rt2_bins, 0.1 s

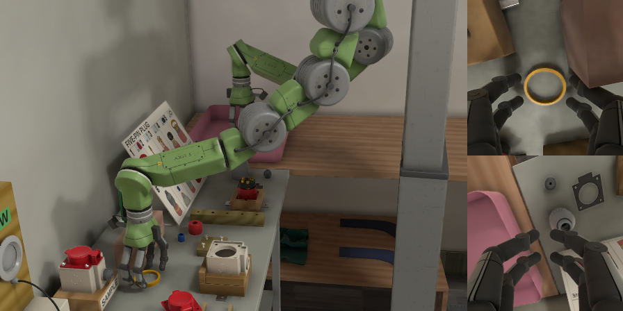R 452 -275 939, 0 0 -100, 17 98 0, 13, tips 19 -15 147, 18 15 146, -18 15 146, -18 -14 147. L 507 408 802, 0 0 -100, -16 -99 0, 64, tips 18 40 146, 18 -40 147, -18 -39 146, -18 39 146. Base. Camera -68 1493 1582, 28 -89 -37, -96 -28 -4

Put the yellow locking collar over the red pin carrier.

0 128 128 128 128 128 128 228 128 128 128 128 128 128 128 128 128 128 128 128 128 128 127 128 128 128 125 128 128 128 128 128 128 128 128 128 128 128 128 128 128 128
